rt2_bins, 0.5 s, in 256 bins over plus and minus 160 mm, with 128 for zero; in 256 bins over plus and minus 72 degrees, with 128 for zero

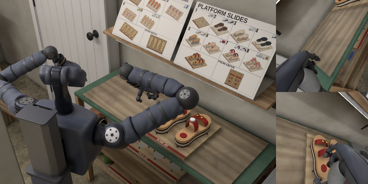R 395 -239 971, 0 0 -100, 64 -77 0, 39, tips 15 9 115, 15 84 117, 7 43 74, -10 40 66, -21 39 60. L 462 222 922, 0 0 -100, -64 77 0, 72, tips 15 12 123, 15 -105 123, 6 -43 74, -10 -41 66, -22 -39 60. Base. Camera -837 -717 1991, 74 32 -59, 39 -92 -1

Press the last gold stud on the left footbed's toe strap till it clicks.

1 128 128 128 128 128 128 150 128 128 128 128 128 128 128 128 128 128 128 128 128 128 128 128 128 128 128 128 128 65 128 128 128 128 128 128 128 128 128 128 128 128 128 128 128 128 128 128
